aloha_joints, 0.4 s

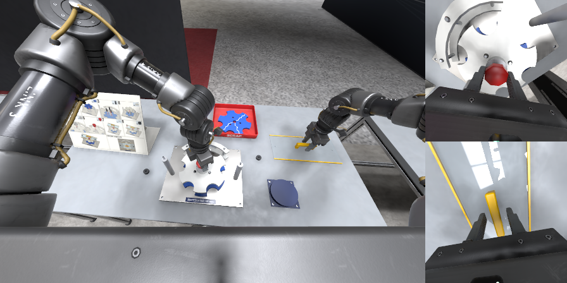R joints 90 49 -122 74 -59 9 31, 542 -494 25, 0 0 -100, -100 8 0, 45. L joints 107 0 -118 120 -58 2 -35, 382 42 132, 0 0 -100, -88 -47 0, 46. Torso joints 786. Base. Head 0 54. Camera 122 0 640, 58 0 -81, 0 -100 0
[1.876, 0.007, -2.052, 2.102, -1.011, 0.037, -0.616, 0.42, 1.569, 0.861, -2.127, 1.285, -1.028, 0.149, 0.549, 0.41, 0.786, 0.000, 0.000, 0.000, -0.001, 0.948]

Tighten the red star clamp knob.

[1.917, -0.019, -2.110, 2.099, -0.936, 0.047, -1.612, 0.33, 1.569, 0.860, -2.127, 1.281, -1.028, 0.151, 0.547, 0.41, 0.786, 0.000, 0.000, 0.000, -0.001, 0.948]
